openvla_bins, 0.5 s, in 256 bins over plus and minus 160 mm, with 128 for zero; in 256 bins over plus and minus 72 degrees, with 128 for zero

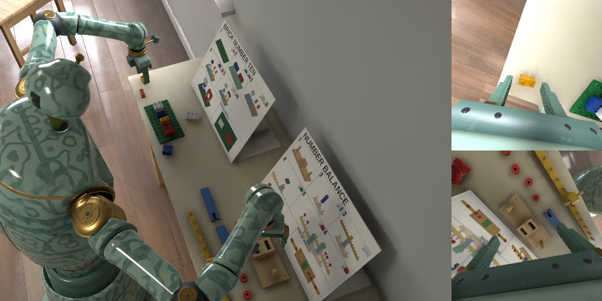R 95 247 1320, 2 59 81, -100 -6 7, 110. L -323 -293 1894, 1 59 81, 52 69 -51, 55. Base. Camera 1374, -2 -60 -80

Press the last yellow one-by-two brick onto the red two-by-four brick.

128 128 128 128 128 128 255 128 134 135 128 128 128 127 128 128 128
